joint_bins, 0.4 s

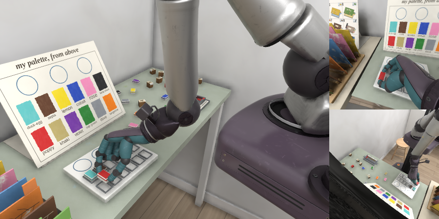R joints -39 53 -6 135 -17 -59 55, 341 283 60, -12 59 -80, 98 19 -1, 14, tips 15 27 124, 16 66 125, 7 45 63, -10 43 56, -22 42 51. Torso joints 737. Base. Camera -51 503 496, 60 -62 -50, -69 -72 6

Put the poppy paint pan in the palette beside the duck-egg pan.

128 133 129 126 130 126 127 0 128 128 128 128 128 128 128 128 128 128 128 128 128 128 128 128 128 128 128
